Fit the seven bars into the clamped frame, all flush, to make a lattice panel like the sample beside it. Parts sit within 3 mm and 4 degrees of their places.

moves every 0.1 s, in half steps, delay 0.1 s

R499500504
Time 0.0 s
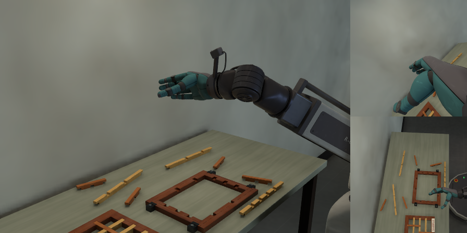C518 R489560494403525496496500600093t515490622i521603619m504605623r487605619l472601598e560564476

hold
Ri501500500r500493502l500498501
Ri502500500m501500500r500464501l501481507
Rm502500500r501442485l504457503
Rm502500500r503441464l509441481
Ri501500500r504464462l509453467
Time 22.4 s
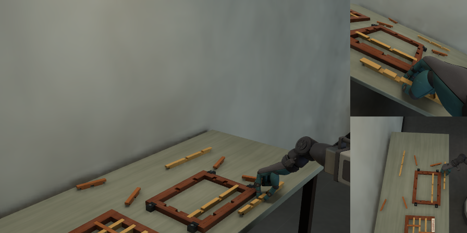C518 R574670551478595478427499568010t516536621i524561622m507560623r492529570l484530560e619622524

R504500486t500507498i499497499m499495498
R500500492t500503499i500499500m500498499r500501500l500500501
Rt500500499i500501500m500501500r500501502
hold
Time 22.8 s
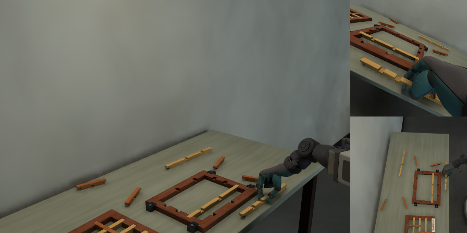C518 R575670548478595478427499568011t516535622i523561622m506561623r492528567l483530558e620622521

Rt500499500i500501500m500501500
Rt500499500i500501500m500501500
Rt500497500i500503500m500503500
Rt500493500i500507500m500507500r500500503l500500502
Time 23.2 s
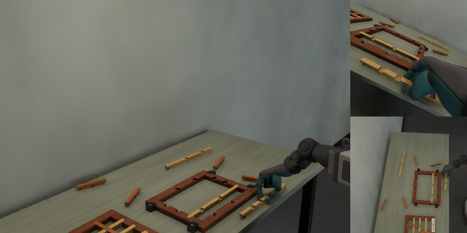C518 R575670548478595478427499568014t516534621i524563623m506562623r492529569l483530560e620622521

Rt500493500i500507500m500507500r499501506
Rt500494501r499502506l499501507
Ri500501501r499502505l499501507
Rl499502507
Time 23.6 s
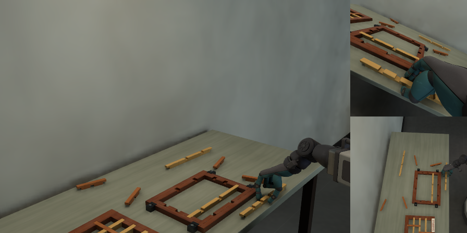C518 R575670548478595478427499568028t515527622i524570623m506569623r492530574l483530563e620622521

Rr500501502
Rl500501502
Rl500501502
hold
R499498502
R499484502
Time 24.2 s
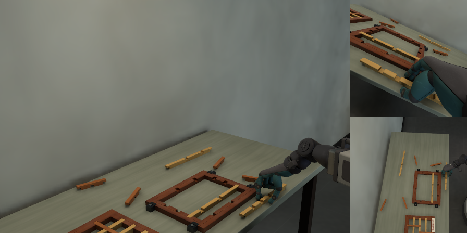C518 R575670548478595478427499568030t515525622i523570624m506570623r491532578l482532570e620622521

R499470502
R500466500
R500472500
R499484502
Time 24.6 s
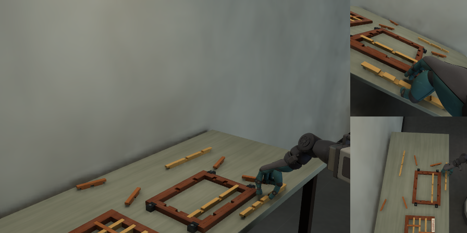C518 R575665548478595478427499568030t515525622i523570624m506570623r491532578l482532570e620618520

hold
R499500502
hold
R499500502
R502490507502500499500
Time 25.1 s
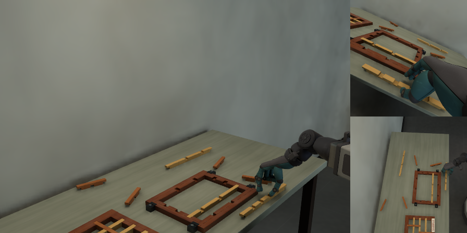C518 R575663548478595478427499568030t515525622i523570624m506570623r491532578l482532570e620616521

R507480512505500495500
R517476523511500490500
R526478534516500486500
R535486547522500481500
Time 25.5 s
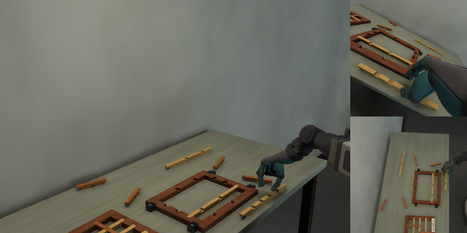C518 R577659551483597483426499568030t515525622i524570624m506570623r491532578l482532570e620613521

R543492555525502477500
R546498560527502476500
R546502560529500475500
R545504557527500476500
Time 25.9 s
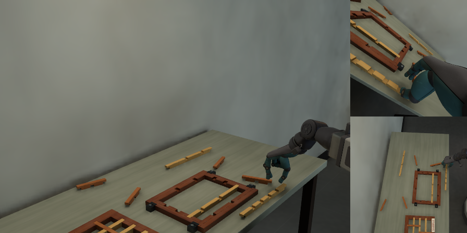C518 R587657563498600501427498568030t515525622i524570624m506570623r491532578l482532570e622609524

R543508555525502477500
R537512547522502479500
R530516537519500482500
R520514526513500489500
